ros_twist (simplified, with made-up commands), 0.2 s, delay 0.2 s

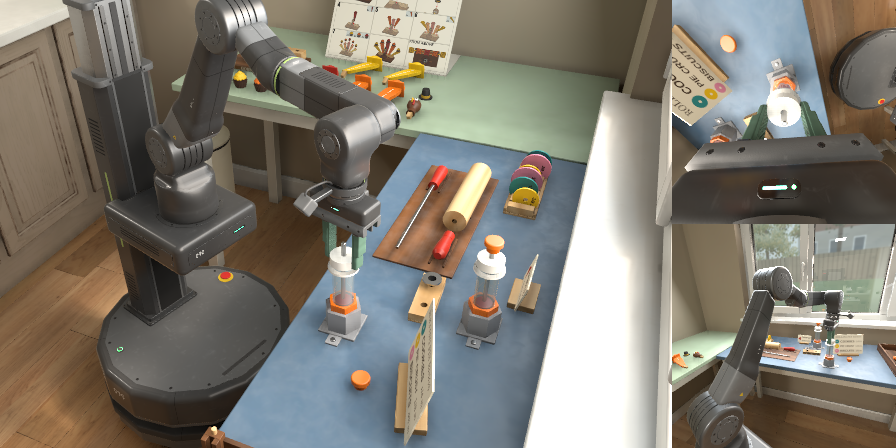R 659 -139 162, 0 0 -100, -100 -1 0, 46. Camera 1196 -822 852, -51 63 -58, 78 63 0

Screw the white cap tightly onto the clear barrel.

twist: {linear: {x: 0.001, y: 0.000, z: -0.002}, angular: {x: 0.00, y: 0.00, z: -2.09}}
gripper: {position: 0.040}
